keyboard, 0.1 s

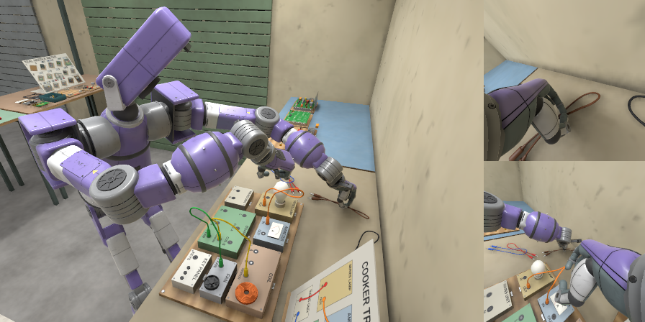R 93 443 672, -10 92 37, 96 -1 28, 14, tips 17 27 107, 17 67 108, 6 44 74, -10 40 66. L 408 686 825, 9 99 -11, -78 0 -63, 0, tips 17 -38 107, 19 -51 108, 7 -44 67, -10 -41 59. Base. Camera 694, 0 50 86, 100 -1 0

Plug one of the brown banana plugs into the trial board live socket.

L> a3 r14 w3 e1 middle 0 0 -2 ring 0 -1 -1
